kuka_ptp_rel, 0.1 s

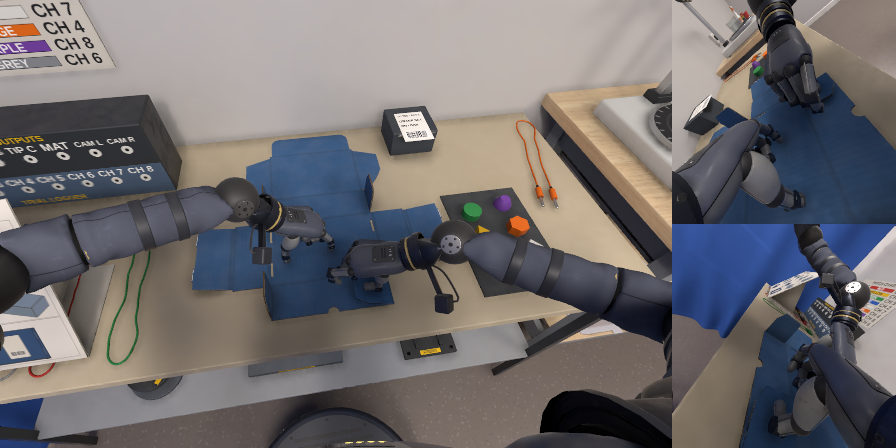R joints 28 52 -60 110 93 -35 -53, 397 -84 16, 6 33 -94, 18 92 34, 28, tips 16 17 106, 16 77 108, 6 44 74, -10 40 66, -21 39 59. L joints 66 28 -93 90 82 -41 -23, 488 -10 16, 0 0 -100, -16 99 0, 55, tips 15 1 124, 15 -95 125, 6 -44 74, -10 -40 66, -22 -39 60. Torso joints 754. Camera 121 -11 616, 58 -9 -81, -15 -99 0

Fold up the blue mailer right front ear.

R: GRIP(29.8)
L: GRIP(39.9)
